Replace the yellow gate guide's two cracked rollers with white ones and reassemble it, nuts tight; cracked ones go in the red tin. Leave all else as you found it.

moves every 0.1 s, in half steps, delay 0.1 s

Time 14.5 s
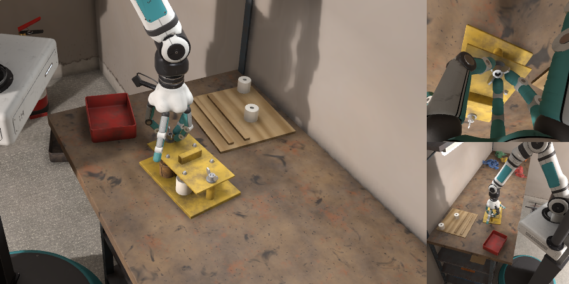C539 R488715525500600500599500512022t500481647i612464630m511515646r488516647l388464630e437565510

Rt500505500m497496500r503496500
Rt500505500m497496500r503495500
Rt500503500m497496500r503495500
Rt500504498m498497498r502497498
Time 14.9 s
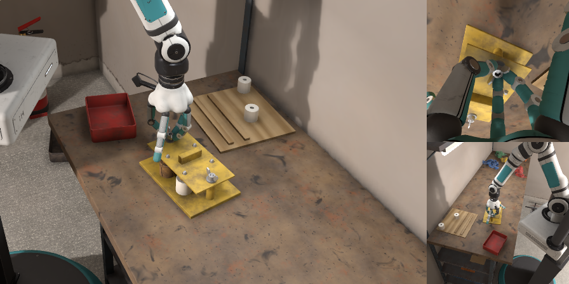C539 R488715525500600500599500512014t500486647i612464630m508512647r491512648l388464630e437565510

Rt500513492i498500501m493490493r507491493l501500501
Rt500521486i496501504m489485488r511485488l504501504
Rt500523484i493502506m488483486r512483486l507502506
Rt500522485i494502505r512484487l507502506
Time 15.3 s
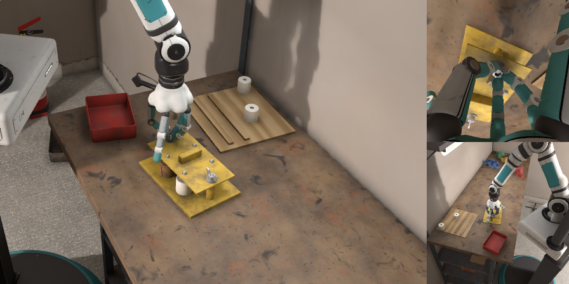C539 R488715525500600500599500512010t500488646i608465634m507511646r492511646l391464632e437565510

Ri494502505l506502505
Rm489484487l505502504
Ri497501502l504501503
hold
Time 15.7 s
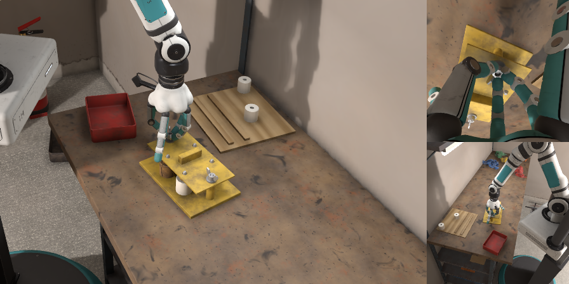C539 R488715525500600500599500512010t500488646i602467639m507511646r492511646l398467638e437565510

R497488499
R497470503500502500500i497501502l501500501
R496462525500506500500
R494470559500510500500
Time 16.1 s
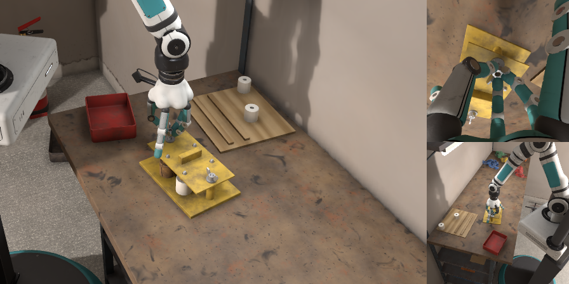C539 R488711526500600500599500510010t500488646i599468640m507511646r492511646l400467640e435564509

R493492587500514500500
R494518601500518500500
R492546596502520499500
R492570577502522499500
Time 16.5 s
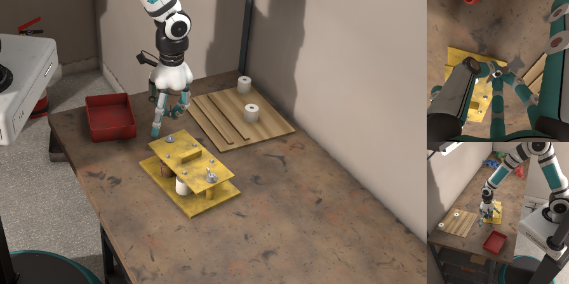C539 R487714548500600499600500497010t500488646i597468641m507511646r492511646l400467640e435567520

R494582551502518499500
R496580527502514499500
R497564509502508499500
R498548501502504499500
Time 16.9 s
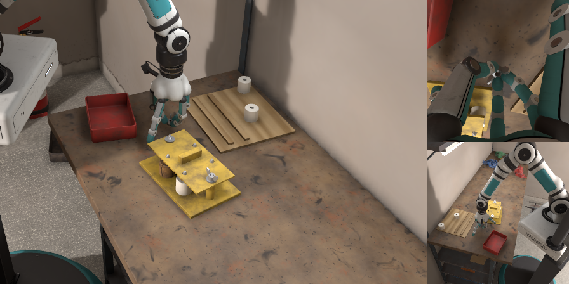C539 R486729555500600499599500487010t500488646i597468641m507511646r492511646l400467640e442576528

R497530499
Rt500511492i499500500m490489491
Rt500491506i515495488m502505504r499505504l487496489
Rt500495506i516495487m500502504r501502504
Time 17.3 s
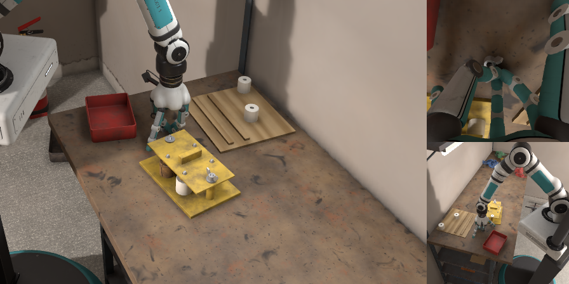C539 R486734556500600500599500486000t500496641i597468641m506506643r494506643l400467640e446581531

Rm499501503
Rt500502501m497499501r503499501
Rt500504500m496496502r505496502
R499498498m495495502r505496502
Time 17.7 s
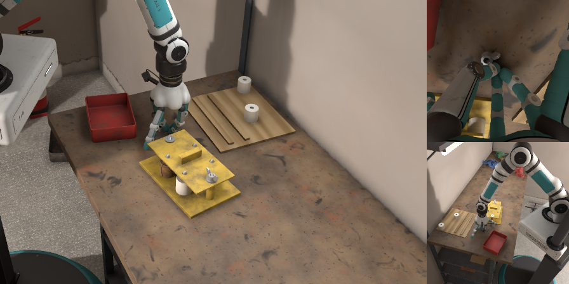C539 R486733556500600500599500486001t500493647i612463629m506506647r494506647l388463629e446580531

R497500499t500511494i497501503m493493494r508493494l503501502
Rt500522486i495502504m487486486r514485487l506502505
Rt500527481i494502505m484482482r517481483l506502505
Ri494502505l506502505
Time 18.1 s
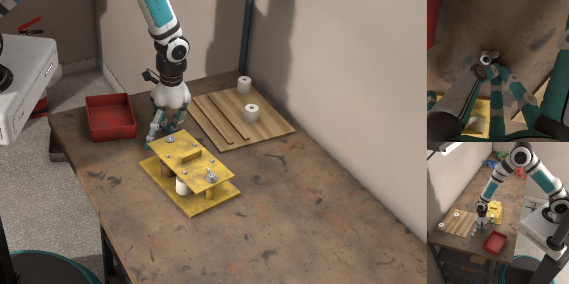C539 R487733556500600500599500486000t500494647i609465632m506504648r494503649l391464632e446580531

R497496497t500522483m485484485r516483485
R497478497t500508491i500500501m493495492r508494492l500501500
R499454496500504500500t500486499i505498496m506513500r494513500l494498496
R503424489500518500500t500473502i507498494m511520501r488521498l492498494
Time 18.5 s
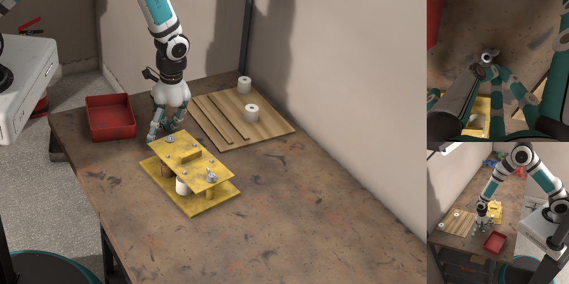C539 R486730556500600500599500486000t500494645i607465635m506504647r494504648l395466635e445579530

R508410474500534500500t500476502m511519501r488521500l494498495
R520412447500548500500m508512500
R531428422500558500500r496506500
R542452404500566500500l498499498
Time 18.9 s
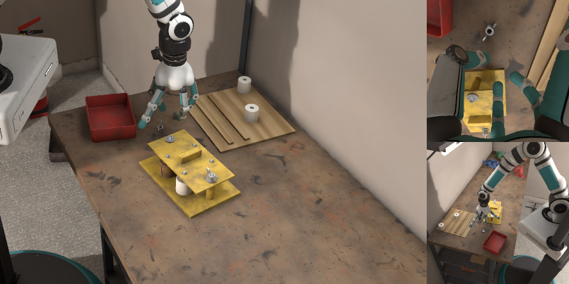C539 R490713548501600500591500459044t500469646i612464630m517523647r483524647l389464631e437568521

R543474395501572502500t500500501
R545486390500576500500t500501501r500499500
R545488390498576501500t500501500
R545488390498574501500
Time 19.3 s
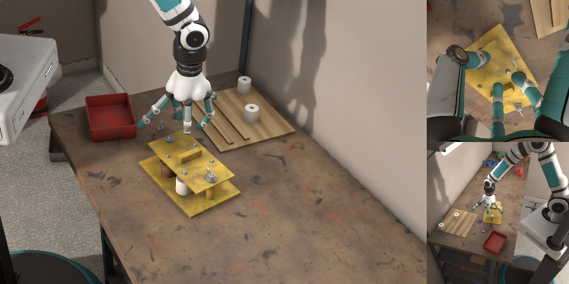C539 R499707525500600501556501417045t500469647i613464629m518525647r482525647l387463629e437565510

R546490392497570499500
R545490394497564499500
R540490400500556500500
R534492413500542500500
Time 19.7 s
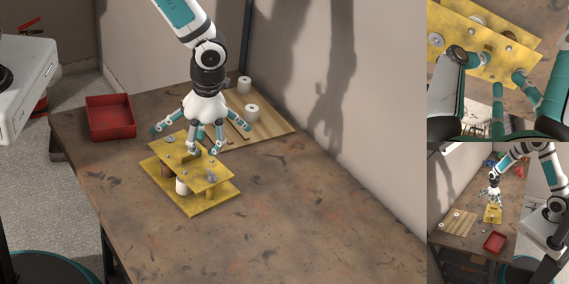C539 R509705503499600500509500400045t500470646i613464629m518525647r482524647l387463629e441567499

R529492429497530499500
R521494449497520499500
R511496465499512498500
R504496482
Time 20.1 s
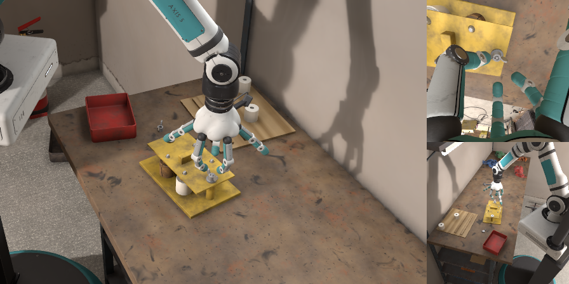C539 R515704489500600500488500401045t500470646i613464629m518525647r482524647l387463629e444569493

hold
hold
hold
R500510500
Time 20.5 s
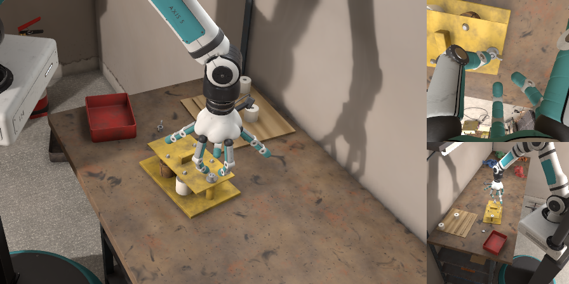C539 R516704488500600500487500401045t500470646i613464629m518525647r482524647l387463629e444569492

R500524500
R499532498
R499534498
R499528498500500500500
